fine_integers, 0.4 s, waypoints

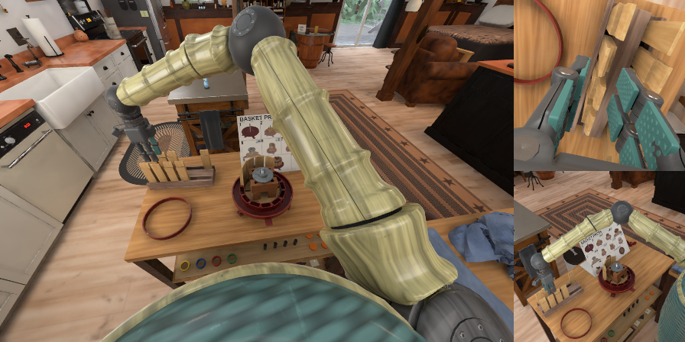R 803 192 213, -1 0 -100, 97 -25 -1, 30. Base. Camera 127 -26 706, 65 -23 -72, -33 -94 0
80280,19192,21311,-24784,-19188,64,3033,0,0,0

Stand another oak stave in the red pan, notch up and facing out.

80776,20323,20452,-24815,-19185,-120,3034,17,5,-4
